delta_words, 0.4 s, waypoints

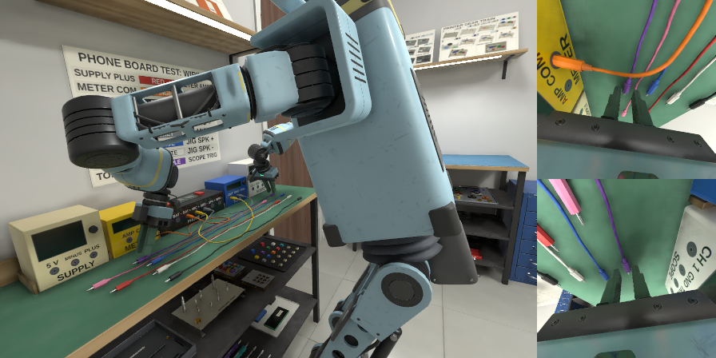R -5 311 1160, 23 91 35, -83 0 55, 20. L -357 311 619, -23 91 -35, 84 0 -54, 20. Base. Camera 1143, -1 22 98, 100 6 0

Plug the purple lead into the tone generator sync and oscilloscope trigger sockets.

R down 19 tipaway 0 L down 19 tipaway 0 B500500500
